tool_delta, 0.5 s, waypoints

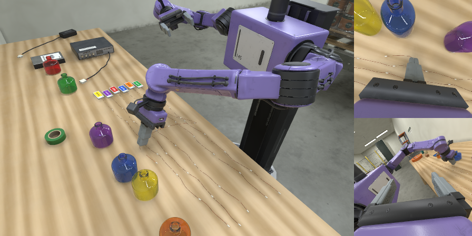R 17 300 927, 38 7 -92, -89 31 -34, 94. L -100 518 498, -28 92 -26, -67 0 74, 0. Camera 1403, 1 64 76, 100 -2 0

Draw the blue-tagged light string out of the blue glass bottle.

R500500500500500500500 L495443504508537488501
